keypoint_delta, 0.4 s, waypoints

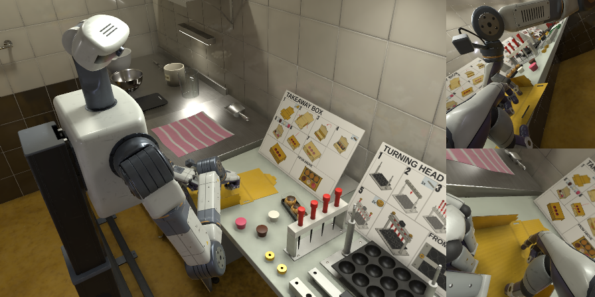R -47 938 1099, -1 100 0, 53 0 85, 51, tips 16 2 125, 15 92 125, 6 44 74, -9 40 66, -21 40 59. L -165 938 1089, 38 91 -15, -85 40 32, 28, tips 16 -17 106, 16 -77 107, 6 -44 74, -10 -40 66, -21 -39 60. Base. Camera 953, -3 55 83, 100 6 0

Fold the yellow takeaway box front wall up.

R499506499503501502499501495t501501500i500500500m500500500r500500500l500500499 L509523505504498498497501501t500500499i500500500m500500500r500499499l500500500 B500500500
